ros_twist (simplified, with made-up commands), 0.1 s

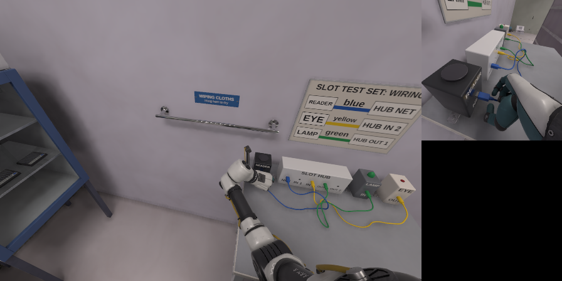R 476 -453 43, 41 -29 -87, -58 -81 0, 9, tips 17 29 106, 17 65 108, 6 43 69, -10 41 59, -22 41 53. Base. Camera 75 -35 706, 73 -29 -62, -37 -93 0

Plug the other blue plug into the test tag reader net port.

twist: {linear: {x: 0.000, y: 0.000, z: 0.000}, angular: {x: 0.00, y: 0.00, z: 0.00}}
gripper: {position: 0.010}
thumb: {thumb_x: 0.000, thumb_y: 0.000, thumb_z: 0.000}
index: {index_x: 0.000, index_y: 0.000, index_z: 0.000}
middle: {middle_x: 0.000, middle_y: 0.000, middle_z: 0.000}
ring: {ring_x: 0.000, ring_y: 0.001, ring_z: 0.035}
little: {little_x: 0.007, little_y: -0.018, little_z: 0.041}
cmd_vel: {linear: {x: 0.000, y: 0.000}, angular: {z: 0.00}}
